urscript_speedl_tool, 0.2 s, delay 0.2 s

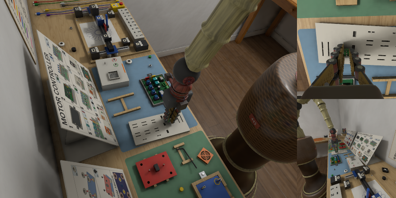R 156 712 423, -1 100 0, -91 -1 -41, 11. Base. Camera 755, 8 81 58, 99 -10 0

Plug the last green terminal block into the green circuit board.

speedl(in_tool([-0.024, -0.007, -0.079, 0.00, 0.00, 0.00]), a=5)
rq_move(243)
set_base([0.000, 0.000, 0.00])
